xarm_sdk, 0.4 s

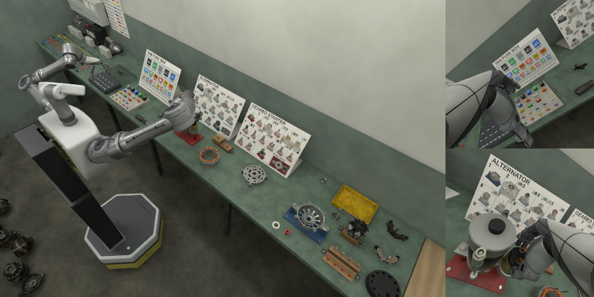R 633 -201 174, 0 10 -100, 99 -13 -1, 47, tips 13 18 134, 26 82 135, 7 82 135, -11 44 71. L 432 457 305, 0 0 -100, -100 0 0, 104, tips 9 10 133, 25 -112 135, 6 -113 135, -11 -113 131. Base. Camera -121 -1107 1254, 50 43 -76, 67 -74 2
right.set_servo_cartesian([633.0, -201.1, 173.7, -179.4, -5.7, 82.6])
right.set_gripper_position(388)
right.move_thumb(13.3, 18.2, 134.0)
right.move_index(25.5, 81.5, 135.3)
right.move_middle(7.1, 82.0, 134.9)
right.move_ring(-11.2, 43.9, 70.5)
left.set_servo_cartesian([431.7, 457.4, 305.1, -179.8, 0.0, -89.9])
left.set_gripper_position(850)
left.move_thumb(8.8, 9.9, 133.1)
left.move_index(24.9, -112.5, 134.8)
left.move_middle(6.5, -112.6, 135.3)
left.move_ring(-11.4, -113.3, 131.3)
base.move(0.0, 0.0, 0.0)

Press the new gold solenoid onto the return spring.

right.set_servo_cartesian([603.9, -216.4, 230.7, -179.3, -4.6, 82.5])
right.set_gripper_position(527)
right.move_thumb(11.4, 9.3, 134.0)
right.move_index(25.5, 92.5, 135.3)
right.move_middle(7.2, 92.7, 134.9)
right.move_ring(-11.2, 43.9, 70.7)
left.set_servo_cartesian([431.8, 457.2, 305.1, -179.8, 0.0, -89.9])
